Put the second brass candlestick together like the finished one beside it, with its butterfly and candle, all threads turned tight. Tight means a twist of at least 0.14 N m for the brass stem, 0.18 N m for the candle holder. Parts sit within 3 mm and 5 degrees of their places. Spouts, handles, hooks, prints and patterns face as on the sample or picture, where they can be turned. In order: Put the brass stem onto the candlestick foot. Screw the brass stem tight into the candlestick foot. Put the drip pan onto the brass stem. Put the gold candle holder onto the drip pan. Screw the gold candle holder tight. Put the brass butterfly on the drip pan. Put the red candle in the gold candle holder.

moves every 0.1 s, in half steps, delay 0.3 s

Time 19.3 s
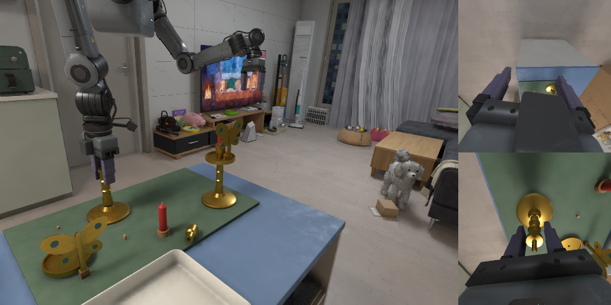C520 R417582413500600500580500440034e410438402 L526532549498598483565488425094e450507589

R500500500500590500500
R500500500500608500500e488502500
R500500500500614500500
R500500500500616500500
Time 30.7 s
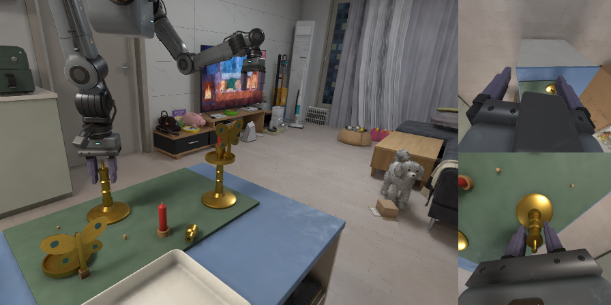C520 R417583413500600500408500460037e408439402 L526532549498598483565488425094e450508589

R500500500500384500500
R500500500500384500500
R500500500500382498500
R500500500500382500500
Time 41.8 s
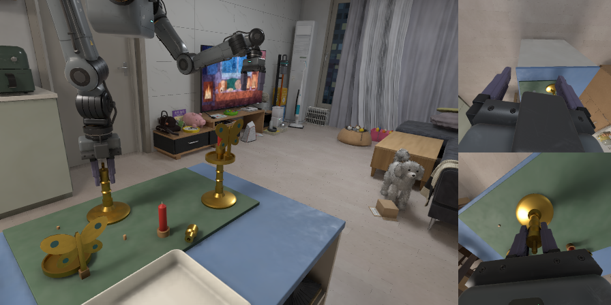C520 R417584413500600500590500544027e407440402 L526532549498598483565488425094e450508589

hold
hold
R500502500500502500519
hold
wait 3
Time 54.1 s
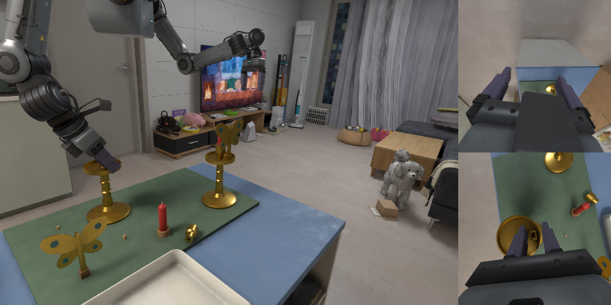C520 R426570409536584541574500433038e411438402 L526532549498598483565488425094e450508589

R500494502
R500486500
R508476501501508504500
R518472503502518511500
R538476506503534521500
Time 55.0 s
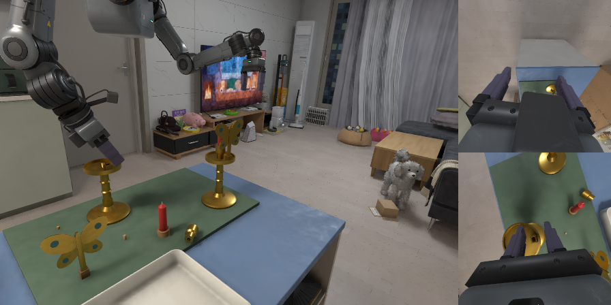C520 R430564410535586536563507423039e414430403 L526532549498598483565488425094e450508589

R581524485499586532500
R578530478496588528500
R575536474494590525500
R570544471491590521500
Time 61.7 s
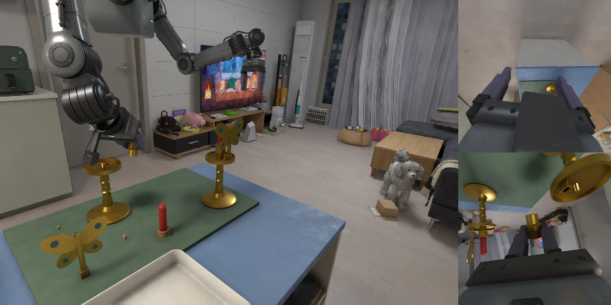C520 R437555416510558581401500512029e411440402 L526532549498598483565488425094e450508589

R485500506514498498500
R489502502508498499500e486548502
R484502499508500499500e479540505
R488500502509502497500e469540505
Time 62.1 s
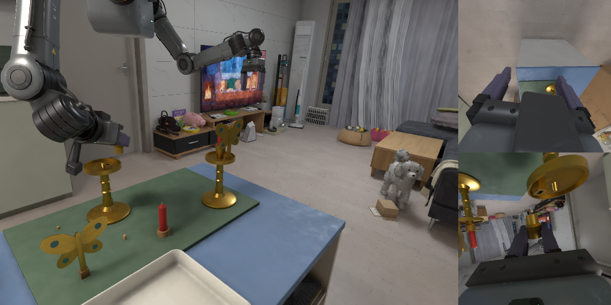C520 R429554417510546588401500511029e409448402 L526532549498598483565488425094e450508589

R484500499509502497500e462546508
R478502497506502499500e462546510
R484504497506500499500
R490504500508500499500
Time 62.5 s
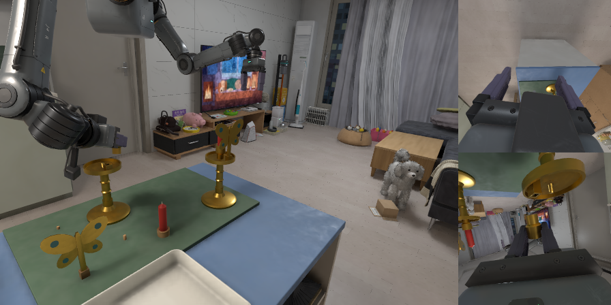C520 R426554417510540591401500511029e403460404 L526532549498598483565488425094e450508589

R488502498
R486502498506500499500
R488502498508500499500
R488502500508500499500
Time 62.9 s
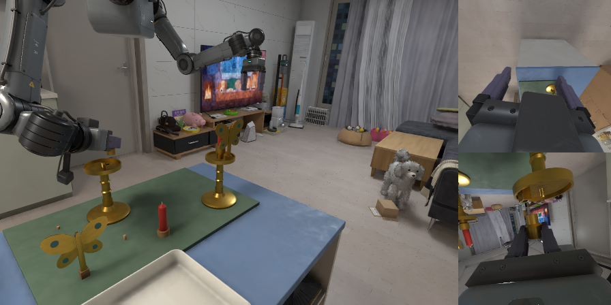C520 R423555416511536593401500511029e398466405 L526532549498598483565488425094e450508589

R486504498506500499500
R482510497508500499500
R482514497510500500500e488530514
R490510498508500499500e499516508
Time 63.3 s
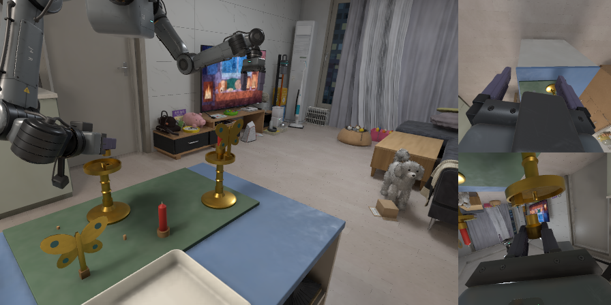C520 R420556416511531595401500511029e393471407 L526532549498598483565488425094e450508589

R498504500e504502501
hold
R500500500
hold
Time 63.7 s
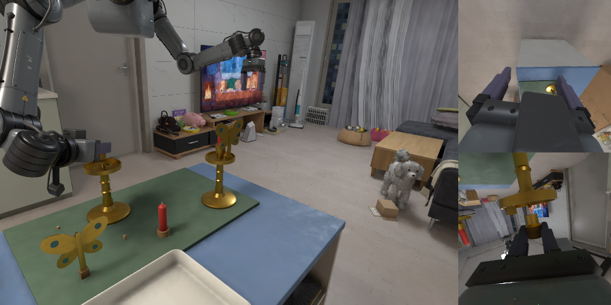C520 R417558415511525596401500511029e392475409 L526532549498598483565488425094e450508589

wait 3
R500502500
R500508498
R502512498
R502514500
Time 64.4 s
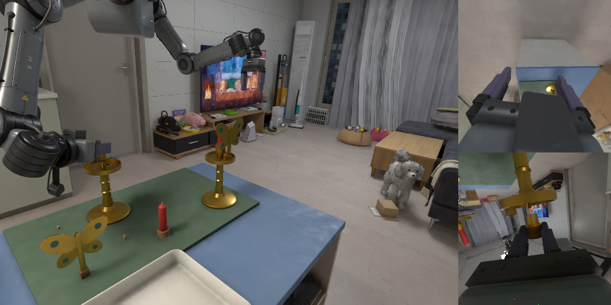C520 R417558415511526596401500511029e392475409 L526532549498598483565488425094e450508589

R500512500
R500512500e506506501
R500512500e508504499
R500508500
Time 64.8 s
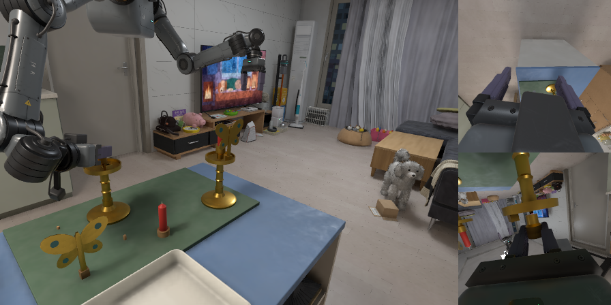C520 R418561415511526596401500511029e393479411 L526532549498598483565488425094e450508589

hold
hold
R500502500
hold
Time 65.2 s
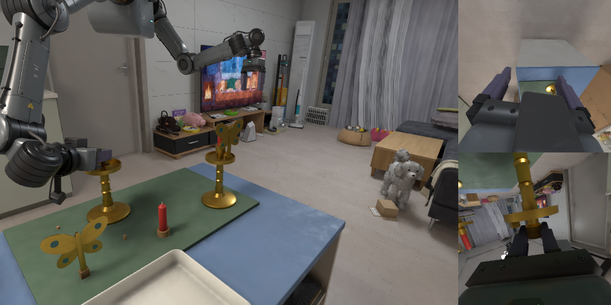C520 R417563415511526596401500511029e394479411 L526532549498598483565488425094e450508589

hold
R500502500500500500517
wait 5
R500500500498500500500
R500500500494500501500
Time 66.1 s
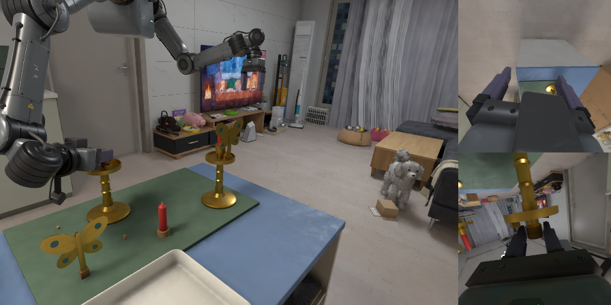C520 R417563415511526596401500511046e394480411 L526532549498598483565488425094e450508589

R500500500488500502500
R500500500482500501500
R502500502480500501500
R504500503479500503500e540440476
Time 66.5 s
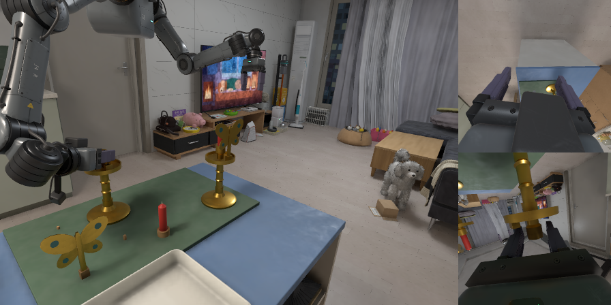C520 R418563415511529595401500511046e394476409 L526532549498598483565488425094e450508589

R504500503479500503500
R505498497478500500500
R497498495478498498500
R491500494476496500500
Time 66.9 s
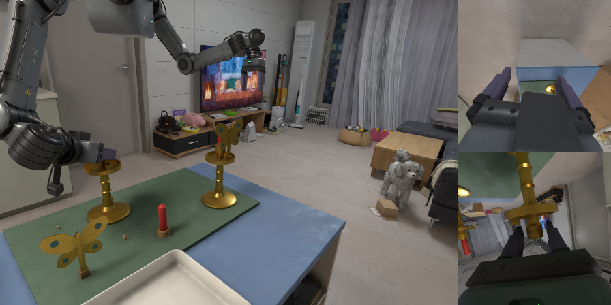C520 R418564416510542590401500511046e400467406 L526532549498598483565488425094e450508589

R490500498476496500500
R494500499478494498500
R496500499474490496500e516448503
R498500498460476483500
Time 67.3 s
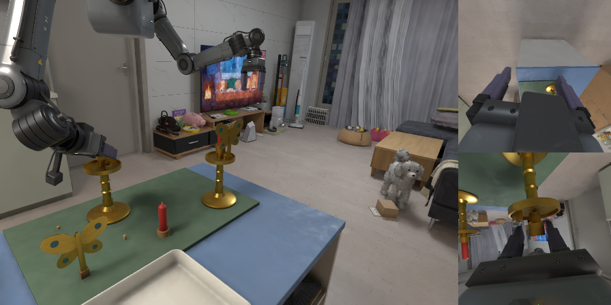C520 R418563415510558581401503510046e408446402 L526532549498598483565488425094e450508589

R499502496450460472500
R503500496448450469500
R501500496448446473500
R499502494447442477500
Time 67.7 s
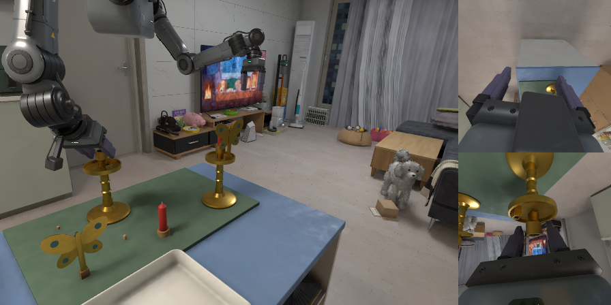C520 R417563415506577564401513494046e412432403 L526532549498598483565488425094e450508589

R499502494450440484500
R501500494451438488500
R501500494455432491500
R499500494466422495500
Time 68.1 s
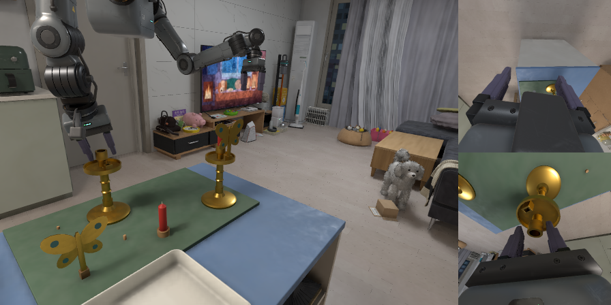C520 R417564414502595531418519447046e417420406 L526532549498598483565488425094e450508589

R501500496480414497500
R501500496490404496500
R500500498498398498500
R500500498500396500500
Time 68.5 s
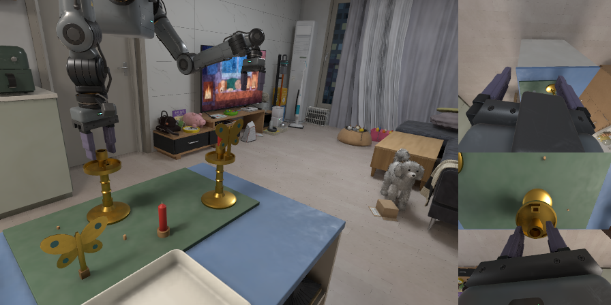C520 R417564414500600504453504412046e420418407 L526532549498598483565488425094e450508589

R502500500500396500500
R500502502500396500500
R500502500500398500500
R500500498500404500500
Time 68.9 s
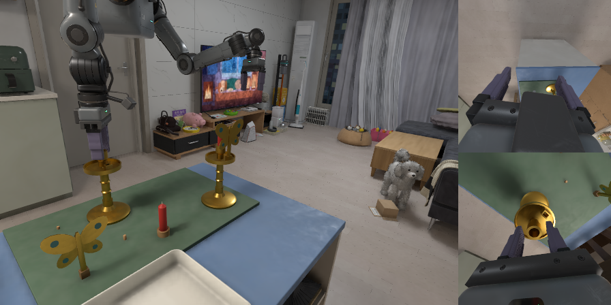C520 R417563413500600500537500407046e424418408 L526532549498598483565488425094e450508589

R500498500500418500500
R498500500500450500500
R500500500500478500500
R500500500500492500500
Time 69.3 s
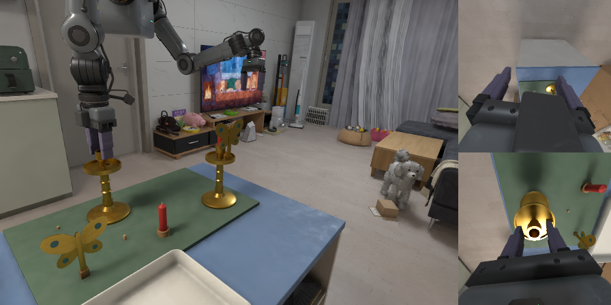C520 R417564413500600500590500457046e428419409 L526532549498598483565488425094e450508589

hold
hold
hold
hold
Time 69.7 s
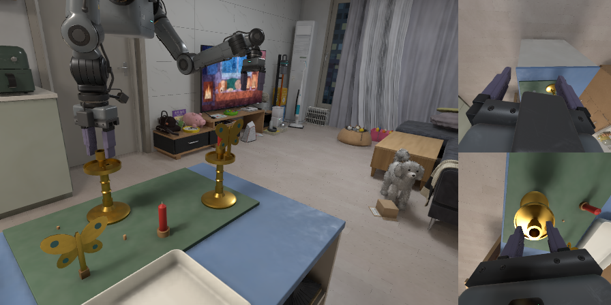C520 R417564413500600500596500473046e428419409 L526532549498598483565488425094e450508589

R500500500500502500474
R500500500500504500500
R500500500500512500500
R500500500500524500500
R500500500500544500500
R500500500500564500500
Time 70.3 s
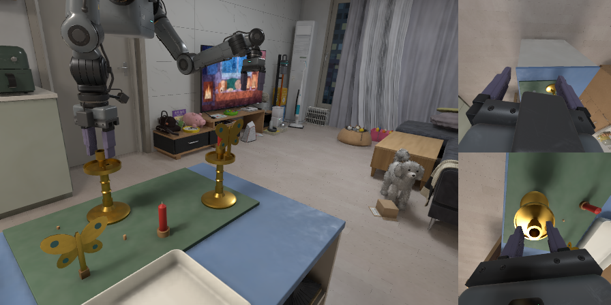C520 R417564413500600500595500468046e428419409 L526532549498598483565488425094e450508589

R500500500500586500500
R500500500500604500500
R500500500500612500500
R502500500500612500500
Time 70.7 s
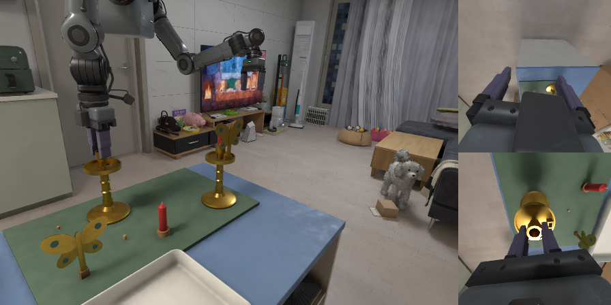C520 R417564413500600500576500435029e426419408 L526532549498598483565488425094e450508589

R502500500500612500500
R500500500500612500500
R500500500500612500500
R500500498500612500500e490502498
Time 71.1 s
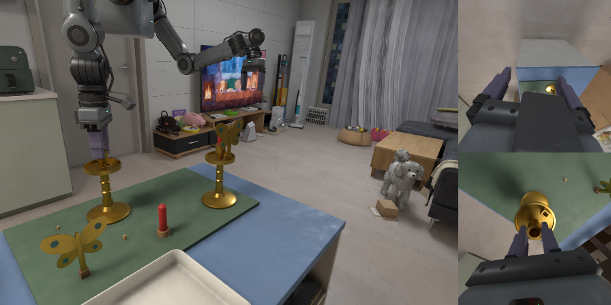C520 R417564413500600500491500400029e421418407 L526532549498598483565488425094e450508589

R500502498500612500500
R502502498500612500500
R500502498500612500500
R500502498500612500500
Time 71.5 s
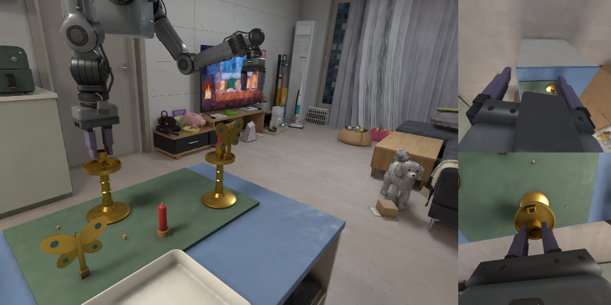C520 R417564413500600500426500433029e418418407 L526532549498598483565488425094e450508589

R500502498498612500500
R500502498498612500500
R500502498500612500500
R500502498500612500500
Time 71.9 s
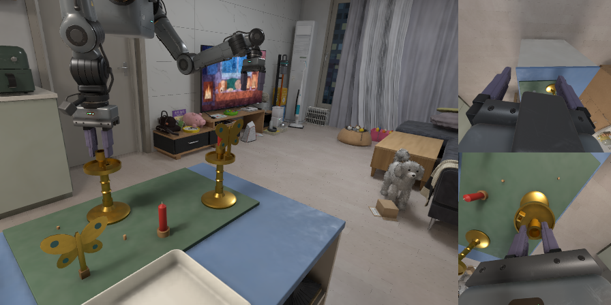C520 R417564413500600500401500512029e415418406 L526532549498598483565488425094e450508589

R500502498500612500500
R498502498500612500500
R498502500500612500500
R498502500500612500500
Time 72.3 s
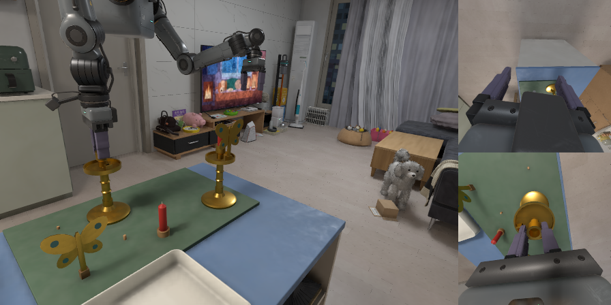C520 R417564413500600500445500583029e412419406 L526532549498598483565488425094e450508589

R498502500500612500500
R500502500500612500500
R500502500500612500500
R500502500500604500500
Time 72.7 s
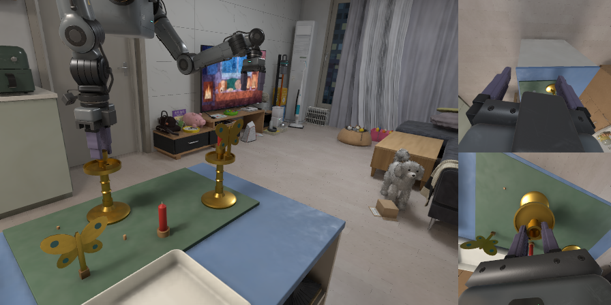C520 R417564413500600500527500596029e409419406 L526532549498598483565488425094e450508589

R500502500500564500500
hold
hold
R500502500500500500500
